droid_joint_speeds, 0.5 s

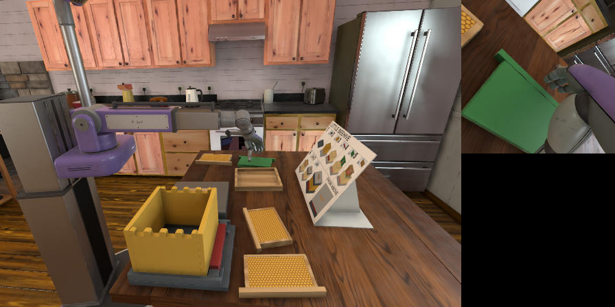R joints 4 88 164 27 -68 -80, 757 25 49, 15 -18 -97, 42 90 -10, 93, tips 15 -22 116, 21 116 111, 4 117 116, -12 118 112, -28 112 90. Torso joints 696. Base. Camera 549 -1034 494, 8 93 -37, 99 -10 -3

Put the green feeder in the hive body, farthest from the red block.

[0.00, -0.05, -0.001, 0.18, 0.06, -0.22, 0.00, 0.000, 0.000, 0.000, 0.000, 0.000, 0.000, 0.000, 0.000, 0.000, 0.000, 0.000, 0.000, 0.000, 0.000, 0.000, 0.000, 0.000, 0.000, 0.000]
